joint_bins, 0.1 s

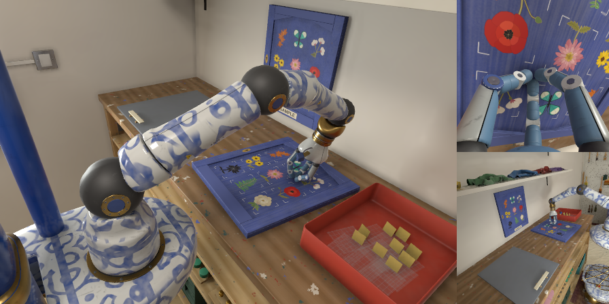R joints 13 58 17 62 0 73 -73, 612 16 31, -19 25 -95, 35 92 18, 5, tips 0 -9 145, 10 6 147, -9 5 146. Torso joints 494. Base. Camera -29 -462 593, 51 68 -53, 81 -59 3

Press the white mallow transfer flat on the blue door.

128 127 128 128 128 128 128 20 128 128 128 128 128 128 128 128 128 128 128 128 128
